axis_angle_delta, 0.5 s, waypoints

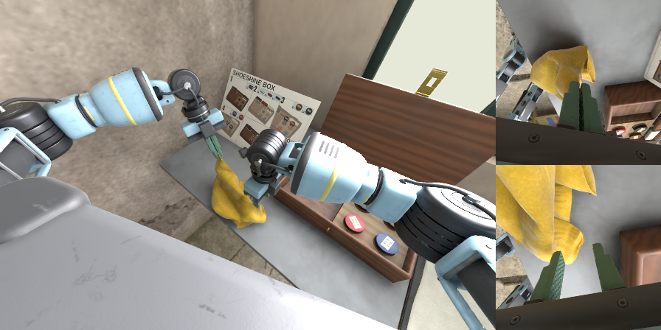R 438 83 68, -1 0 -100, 95 -32 0, 36. L 496 249 150, -11 -36 -92, 75 -64 16, 2. Base. Head 20 50. Camera 159 26 562, 60 22 -77, 34 -94 0

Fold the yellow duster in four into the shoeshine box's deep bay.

right position: -0.5 -0.2 -4.0; rotation: 0.26 0.40 0.88 2.3
left rotation: 0.14 0.51 0.85 0.1; gripper: 0.0
base: 0.0 0.0 0.0
